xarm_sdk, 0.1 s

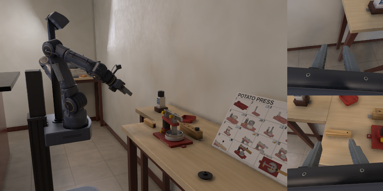R 340 -356 230, 75 16 -64, 21 -98 0, 54. L 383 267 218, 75 -16 -64, -21 -98 0, 31. Base. Camera -134 -1719 500, 38 90 -20, 92 -39 -2
right.set_servo_cartesian([339.9, -356.3, 230.3, -179.8, -49.9, 11.9])
right.set_gripper_position(415)
left.set_servo_cartesian([383.3, 266.9, 217.8, 179.8, -50.2, -11.7])
left.set_gripper_position(243)
base.move(0.0, 0.0, 0.0)

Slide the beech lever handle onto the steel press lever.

right.set_servo_cartesian([343.8, -357.4, 230.6, -179.8, -50.5, 10.6])
left.set_servo_cartesian([383.4, 266.6, 217.9, 179.8, -50.2, -11.7])
